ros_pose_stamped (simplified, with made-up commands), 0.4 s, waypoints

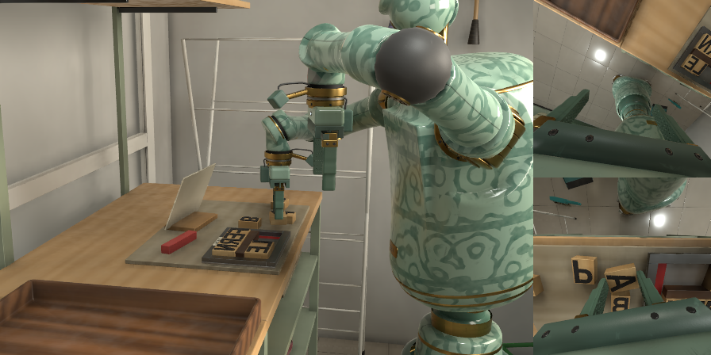R 378 -276 58, 0 -1 -100, 0 100 -1, 50. L 332 185 254, 0 0 -100, 0 -100 0, 110. Camera 485 1246 494, -5 -97 -22, -100 5 0
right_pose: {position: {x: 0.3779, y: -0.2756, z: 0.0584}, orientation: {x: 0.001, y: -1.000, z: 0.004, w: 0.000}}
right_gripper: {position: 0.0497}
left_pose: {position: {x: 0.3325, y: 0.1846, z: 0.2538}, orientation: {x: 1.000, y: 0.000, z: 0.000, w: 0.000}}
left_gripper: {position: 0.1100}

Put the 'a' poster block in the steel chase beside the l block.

right_pose: {position: {x: 0.3864, y: -0.2406, z: 0.0839}, orientation: {x: -0.200, y: -0.980, z: 0.004, w: 0.001}}
right_gripper: {position: 0.0419}
left_pose: {position: {x: 0.3325, y: 0.1847, z: 0.2538}, orientation: {x: 1.000, y: 0.000, z: 0.000, w: 0.000}}
